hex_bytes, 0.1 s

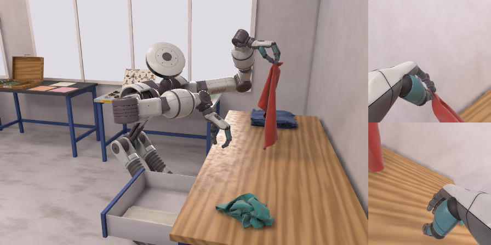R 192 614 1525, -1 100 0, 81 1 -59, 38, tips 21 29 153, 30 87 155, 6 87 155. L 523 217 1784, 48 85 -22, -77 53 35, 0, tips 21 -55 152, 37 -69 155, 6 -58 152. Base. Camera 1587, 0 31 95, 100 0 0

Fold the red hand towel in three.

800800800800800800ACB80080080080080080080080080089A7EE81980C826813FFF8008008008008008008008008007FE7F882D
